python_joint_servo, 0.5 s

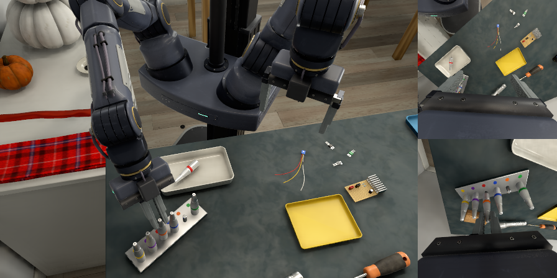R joints -28 63 12 54 -16 50 -24, 598 190 954, 23 44 -87, -89 46 0, 12. L joints 7 -3 1 89 -20 92 -8, 351 358 1126, 0 0 -100, 0 100 0, 110. Torso joints 470. Camera 803 413 1573, -56 -29 -78, -47 88 1
right.servo_j([-0.491, 1.094, 0.209, 0.942, -0.278, 0.864, -0.418])
right.gripper.move(0.012)
left.servo_j([0.125, -0.060, 0.010, 1.550, -0.347, 1.608, -0.135])
left.gripper.move(0.110)
torso.move(0.470)

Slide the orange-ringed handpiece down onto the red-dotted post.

right.servo_j([-0.482, 1.105, 0.207, 0.963, -0.280, 0.832, -0.420])
right.gripper.move(0.009)
